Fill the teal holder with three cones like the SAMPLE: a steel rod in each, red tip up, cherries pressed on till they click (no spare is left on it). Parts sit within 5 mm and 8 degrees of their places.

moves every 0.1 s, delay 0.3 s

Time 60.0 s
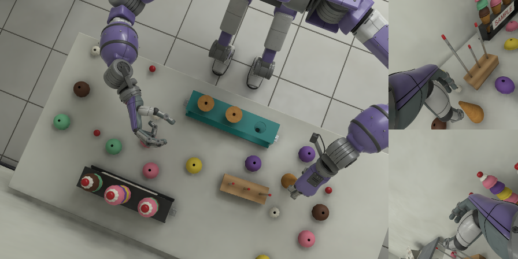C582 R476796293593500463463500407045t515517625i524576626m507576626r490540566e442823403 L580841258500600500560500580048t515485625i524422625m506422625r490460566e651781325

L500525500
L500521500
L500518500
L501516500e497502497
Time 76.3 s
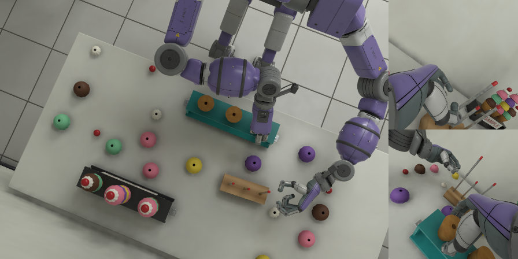C582 R552848304501600502488503401063t515508624i524586626m507586626r490540566e480799345 L561840246403519512512500599015t517475606i517434607m506456574r490460566e639823332

R469473498499503495500
R456482497499504493500t500499500e455494520
R450493496499504492500e451499528
R447501496499504491500e450505535
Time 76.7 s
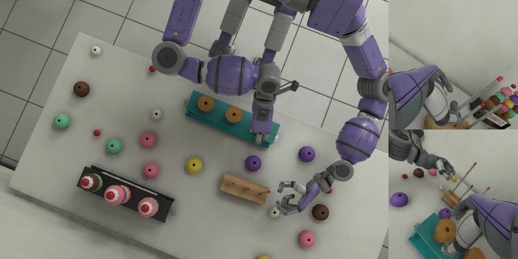C582 R549840304503600502487503401065t515507624i524587626m507587626r490540566e477796346 L561843246404524512512500599013t517473606i518434607m506457574r490460566e639823332

R449505497498504491500e455508539
R449509498498504492500e458509542 L500501500
R448511497498504492500e462507544
R450514497498504492500e469507543
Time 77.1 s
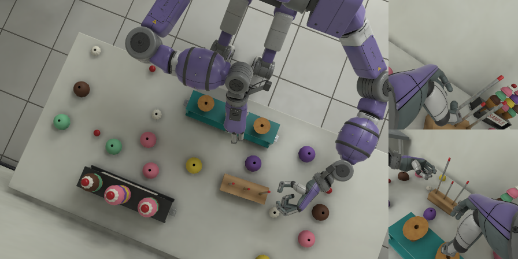C582 R530835302514599500482502402066t515507624i524587626m507587626r490540566e458796357 L561843246404524512512500599013t517473606i518433608m506457574r490460566e639823332

R450515497498504491500e473506543
R450516498497504491500e477505543
R451517498497504492500
R451517497497504492500
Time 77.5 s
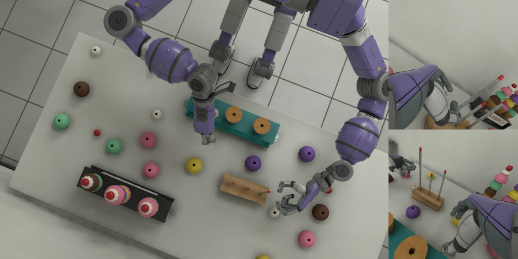C582 R509840301526596495477502403066t515507624i524587626m507587626r490540566e443799375 L561844246404524512512500599013t517473606i518433608m506457574r490460566e639823332

R451518497497504492500
R451518497497504492500
R451519497497504492500
R450520497497504492500
